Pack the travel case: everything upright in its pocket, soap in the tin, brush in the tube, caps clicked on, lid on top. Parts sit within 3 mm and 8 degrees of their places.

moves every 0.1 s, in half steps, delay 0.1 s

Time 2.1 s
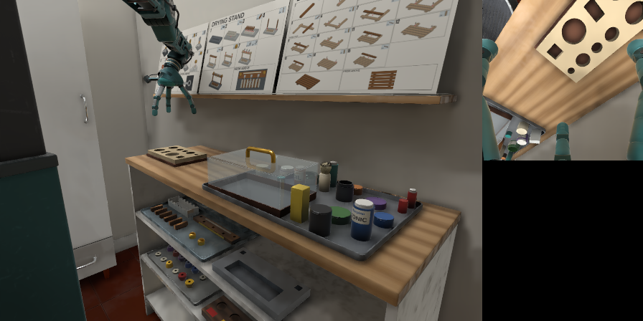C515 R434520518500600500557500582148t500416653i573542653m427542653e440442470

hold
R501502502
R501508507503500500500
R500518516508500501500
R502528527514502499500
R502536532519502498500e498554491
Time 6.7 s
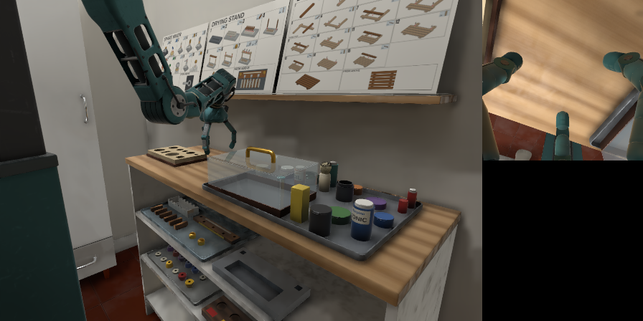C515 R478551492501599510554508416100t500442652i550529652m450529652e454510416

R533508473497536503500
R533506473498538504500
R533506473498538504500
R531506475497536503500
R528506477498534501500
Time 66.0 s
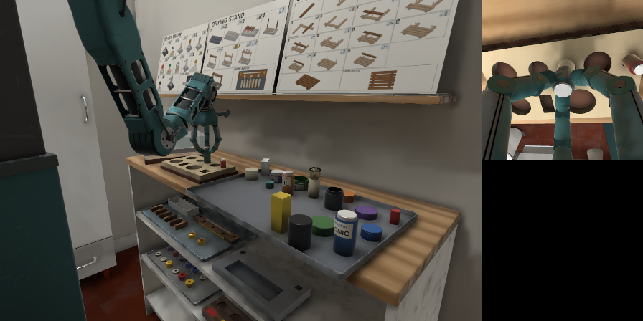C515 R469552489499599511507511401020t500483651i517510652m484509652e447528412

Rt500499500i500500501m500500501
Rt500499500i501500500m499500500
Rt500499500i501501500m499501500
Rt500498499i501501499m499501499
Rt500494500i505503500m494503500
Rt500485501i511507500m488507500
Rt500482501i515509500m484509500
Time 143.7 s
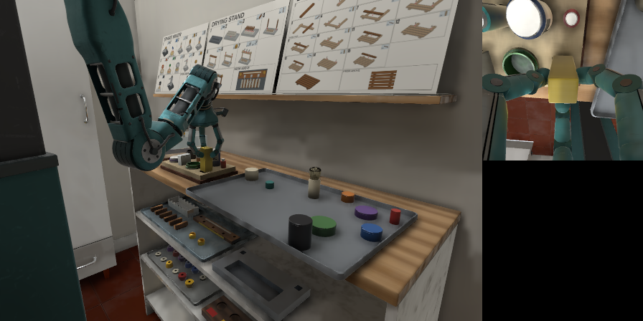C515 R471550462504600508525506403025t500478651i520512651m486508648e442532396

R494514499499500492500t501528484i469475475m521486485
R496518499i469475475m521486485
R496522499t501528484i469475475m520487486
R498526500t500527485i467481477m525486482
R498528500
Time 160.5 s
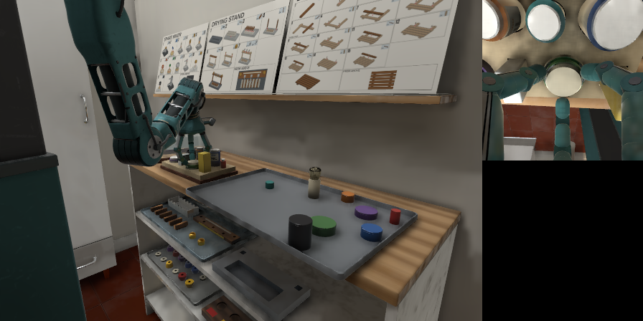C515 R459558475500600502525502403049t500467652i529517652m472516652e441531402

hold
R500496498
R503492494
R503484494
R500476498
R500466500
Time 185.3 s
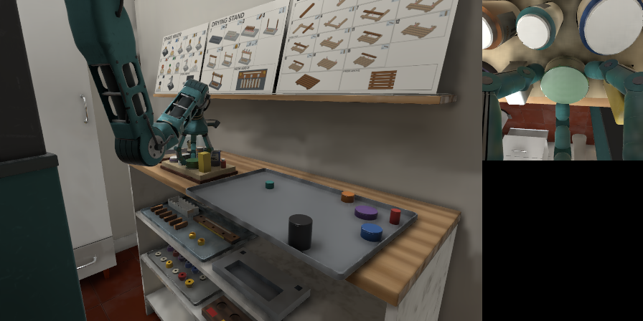C515 R459559475492600503518504402055t500467652i533519652m469518652e442531402

Rt500492500i505503500m495503500
Rm495503500
Ri503501500
R500498500t500498500
R500492498
R500484498t500499501
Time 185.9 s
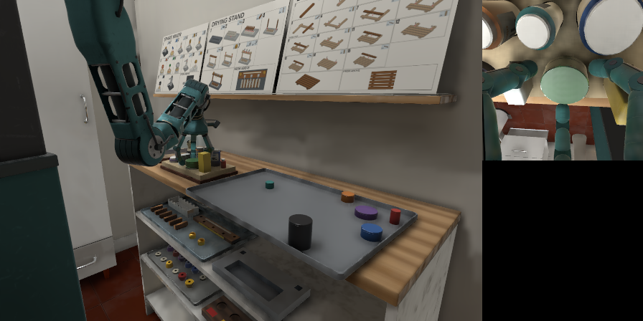C515 R459559475492600503518504402066t500459652i536521652m464521652e443531402

R500474498
R500464500
R502454500
R506448501m500500501
R532456502498502500500
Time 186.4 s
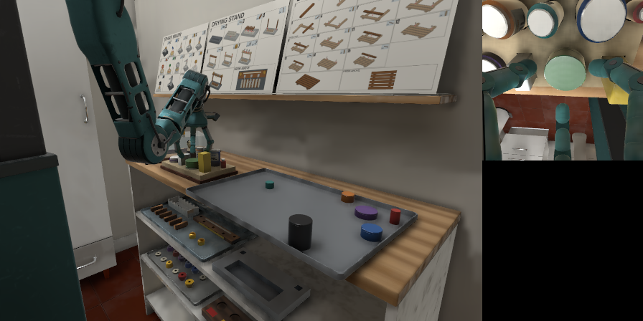C515 R459550475492600503518505402067t500458653i536521652m464521652e445530407

R561468501498506498500
R585478489498510498500
R596484474498514498500
R599490457498516498500
R593496443498516498500
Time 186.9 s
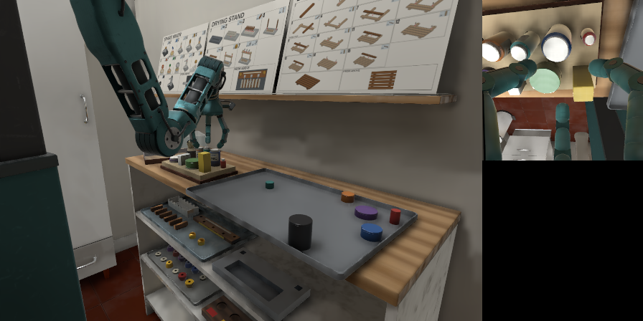C515 R478543471493600503510503401067t500458653i536521652m464521653e454527410

R587502432496518497500
R584506429496518497500
R577508430498518498500
R573510434498516498500
R571512433496516499500
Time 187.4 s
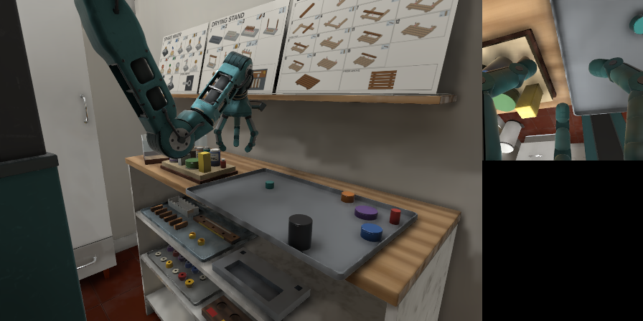C515 R500544454495600503494502400067t500458653i536521652m464521653e461527403

R571512433496516499500
R573514432498518498500
R575514430498518498500
R578516426498518498500
R578518426498518498500
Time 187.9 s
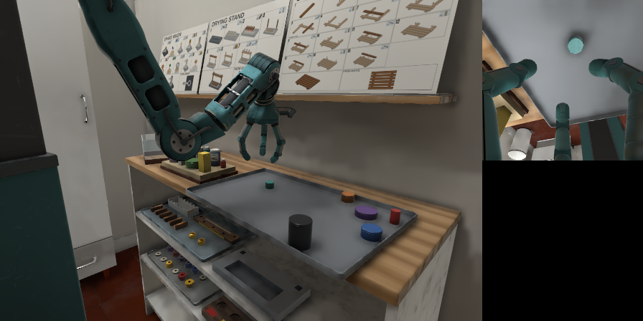C515 R519547436495600502479501402067t500458653i536521652m464521653e467526397

R578520426498518498500
R578520426496518497500
R578520426496518497500
R580522427498518498500
R580524427498518498500
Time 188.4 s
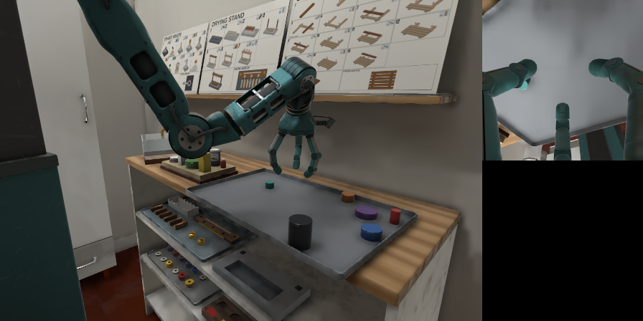C515 R539553417497600501464499407067t500458653i536521652m464521653e477522390

R580524429499518496500
R581524431499518496500
R579526433499518496500
R576526436498518498500
R571524442498516498500
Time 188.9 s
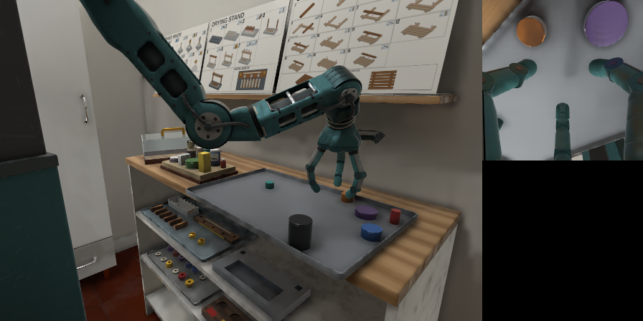C515 R560559399498600500449499414067t500458653i536521652m464521653e489514383

R557518455498512498500
R538514470499508496500
R519506487
R505502497500502498500
hold
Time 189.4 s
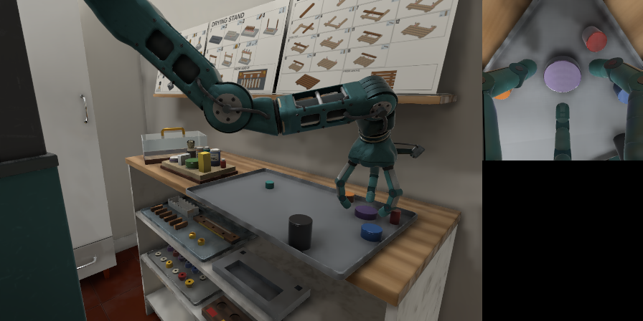C515 R571563390499600500442500418067t500458653i536521652m464521653e495508380

hold
hold
R500508500t500503500i498499500m503498500
R500516500i496498500m505497499
R500518502t500513497i484491496m517490495
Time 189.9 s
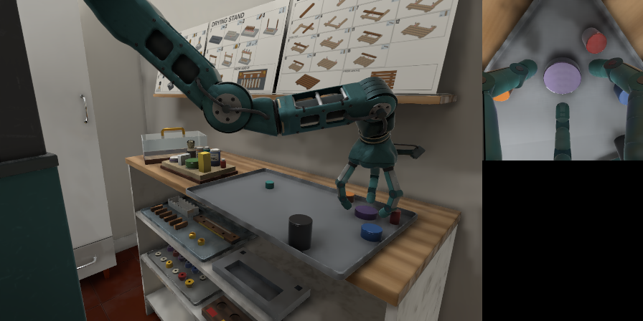C515 R571565390500600500442500419063t500460653i535520652m466520653e495509380

R500514502t500502500i497498500m502499500
Rt500509498i490494498m509495498
R500504500t500496501i506503502m493504502
hold
Rt500494501i507504501m493504501
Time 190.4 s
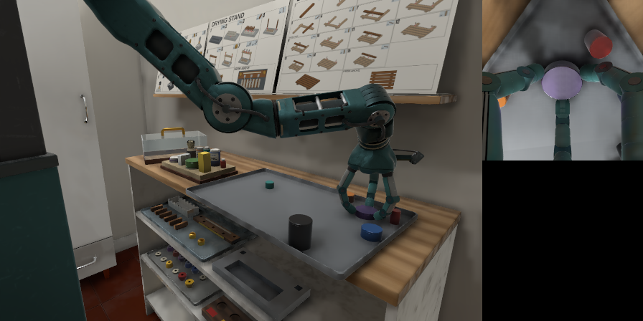C515 R571567390500600500442500419053t500465652i530517652m470517652e495508380

Rt500502501i498499501m502499501
R500500500t500509500i495497500
R500504500t500507500i494496500m506497500
Rt500508497i489494496m511494496
Rt500500501i499500500m502499500
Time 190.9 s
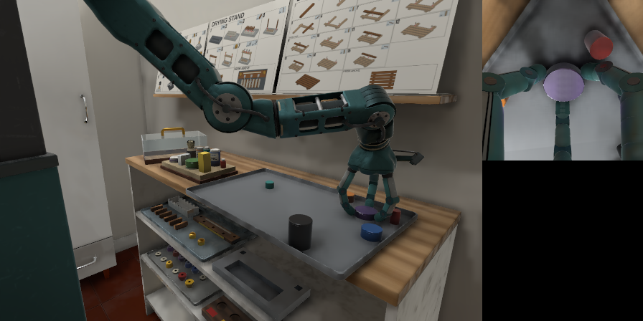C515 R571567390500600500442500419045t500470652i527516652m473516652e495508380

Rt500508497i490494496m510494496
R498498502t500520493i476486489m524486489
R488486508500498500500t500530485i464479477m536479477
R476472518500494500500i465480478m535480478
R458454533500490500500t500527487i467481480m532481480
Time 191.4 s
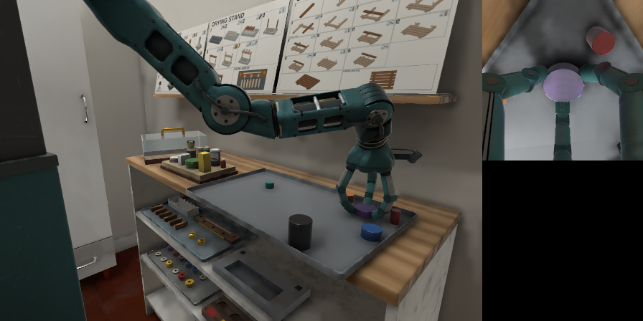C515 R569565392500600500443500418041t500472652i526515652m475514652e493511381

R441442546500488500500t500525488i469482482m530482482
R429438558500486500500t500524489m529483483
R422442563500482502500i470482483m529483484
R417452567500482502500t500523489i471483483m528483484
R415460568500482502500
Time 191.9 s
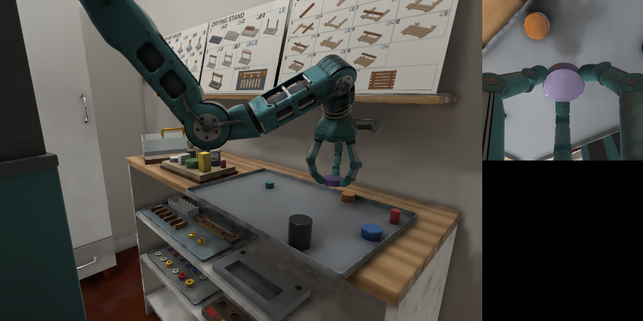C515 R551550406501600500455500411041t500472652i526515652m475514652e482519387

R415470568500480502500i471483484
R417476569502480502500
R417480569501482504500
R415482568500482502500
R412484570500480502500
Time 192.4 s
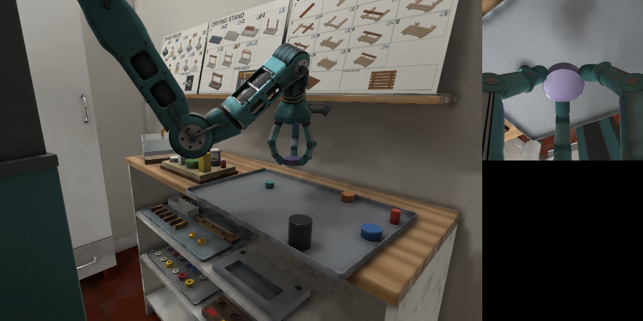C515 R529543424501600500470500404041t500472652i526515652m475514652e471524394

R408488571502478502500
R408488573502480502500
R408490573502480502500
R406490573500478502500
R406492571500478500500
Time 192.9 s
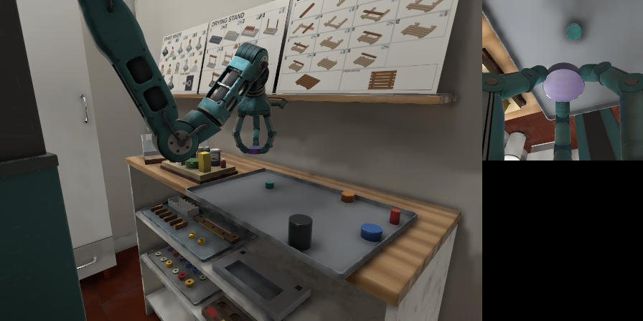C515 R505540442500600500489500401041t500472652i526515652m475514652e461528400

R408492571502478500500i471482483
R406492571502478502500i471482483
R406492571502478502500i471482483
R406492571500478502500i471482483
R406494571500478500500i471482483
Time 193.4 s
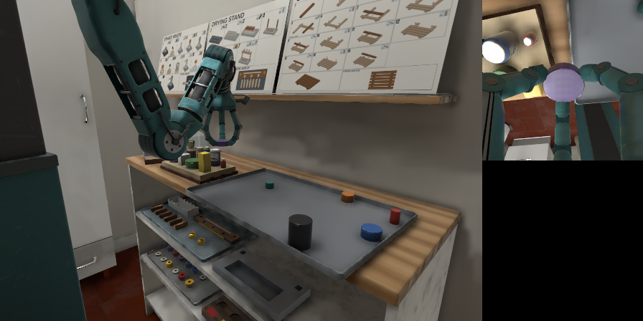C515 R481538460500600500509500400041t500472652i526515652m475514652e453528407

R407496569502478500500i471482483
R406498571502478502500i471482483
R408498571502478502500i471482483
R410502573502478502500i471481483
R412508574500478502500i472481483
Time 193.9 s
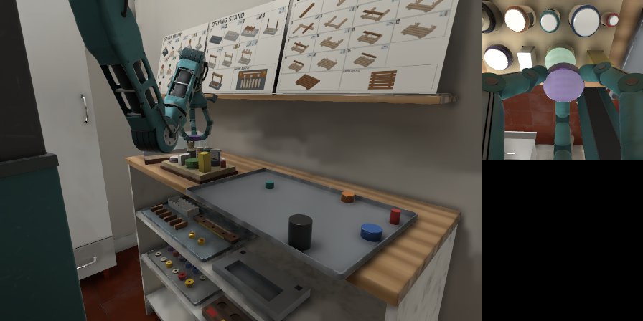C515 R457538479500600500528500404041t500472652i526515652m475514652e446526417

R416514574500478500500i472481483
R425516570502480500500i472481483
R444516555502484500500i472481483
R464512540502490502500i472481483
R484508522502494502500i472481483
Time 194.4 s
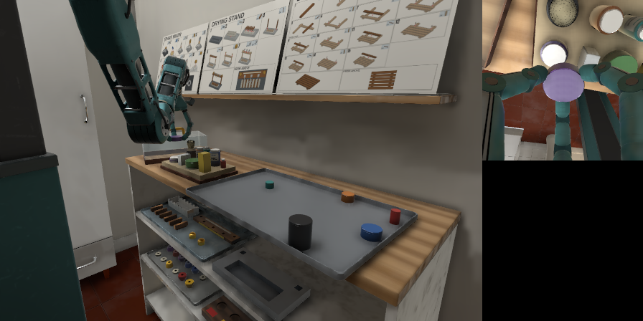C515 R439542495500600499543499410041t500472652i526515652m475514652e440522426

Ri472481483
Ri472481483
Ri472481483
Ri472481483
R500500500i472481483
Ri472481483
